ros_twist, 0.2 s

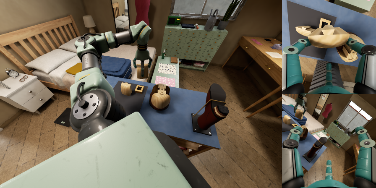R 462 -169 489, 43 90 -7, 90 -43 6, 142, tips 0 -82 147, 71 41 147, -71 41 147. L 388 558 294, 6 6 -100, 100 -5 5, 102, tips 0 56 147, 47 -31 147, -56 -33 147. Base. Head 58 49. Camera 66 67 689, 35 55 -76, 85 -53 0

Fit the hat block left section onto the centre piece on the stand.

right_twist: {linear: {x: 0.001, y: -0.002, z: -0.001}, angular: {x: 0.00, y: 0.00, z: 0.00}}
right_gripper: {position: 0.142}
right_thumb: {thumb_x: 0.000, thumb_y: 0.000, thumb_z: 0.000}
right_index: {index_x: 0.000, index_y: 0.000, index_z: 0.000}
right_middle: {middle_x: 0.000, middle_y: 0.000, middle_z: 0.000}
left_twist: {linear: {x: 0.014, y: -0.116, z: 0.026}, angular: {x: 0.14, y: 0.09, z: -1.94}}
left_gripper: {position: 0.087}
left_thumb: {thumb_x: 0.000, thumb_y: 0.000, thumb_z: 0.000}
left_index: {index_x: 0.000, index_y: 0.000, index_z: 0.000}
left_middle: {middle_x: 0.000, middle_y: 0.000, middle_z: 0.000}
cmd_vel: {linear: {x: 0.000, y: 0.000}, angular: {z: 0.00}}
head: {pan: 0.00, tilt: 0.00}
